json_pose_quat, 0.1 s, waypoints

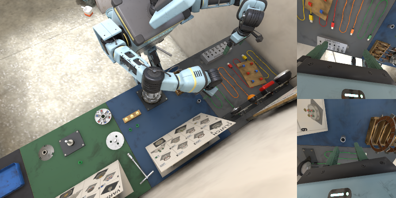R 533 49 110, 0 -1 -100, -98 -20 0, 48. L 443 317 259, 1 2 -100, -1 -100 -2, 110. Base. Camera 686 -441 1053, -31 21 -93, 58 82 -1
{"right": {"position": [0.533, 0.049, 0.110], "rotation": [0.004, 0.775, -0.632, 0.003], "gripper": 0.048}, "left": {"position": [0.443, 0.317, 0.259], "rotation": [0.008, -1.000, 0.003, -0.005], "gripper": 0.110}, "base": [0.000, 0.000, 0.000]}

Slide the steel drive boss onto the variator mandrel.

{"right": {"position": [0.548, 0.060, 0.085], "rotation": [0.000, 0.775, -0.632, 0.003]}, "left": {"rotation": [0.003, -1.000, 0.005, -0.004]}}
